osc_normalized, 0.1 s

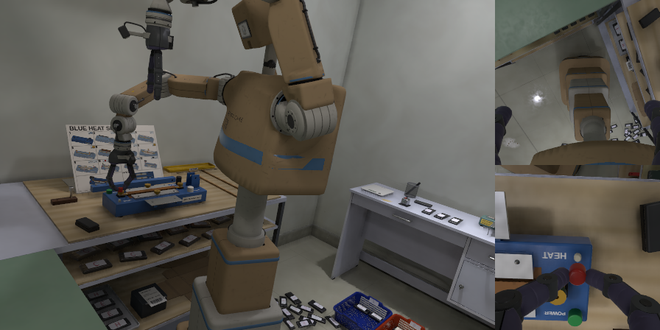R 385 -339 127, 0 1 -100, 93 38 0, 12, tips 0 -15 146, 0 14 146. L 341 59 526, 0 0 -100, 0 -100 0, 126, tips 0 75 146, 0 -74 147. Base. Camera 448 938 600, -39 -89 -25, -92 36 15

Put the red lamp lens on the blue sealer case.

[0.001, 0.001, -0.038, 0.000, 0.000, 0.000, 0.99, 0.000, 0.000, 0.000, 0.000, 0.000, 0.000, 0.000, 0.000, 0.000, 0.000, 0.000, 0.000, -1.00, 0.000, 0.000, 0.000, 0.000, 0.000, 0.000, 0.000, 0.000, 0.000]
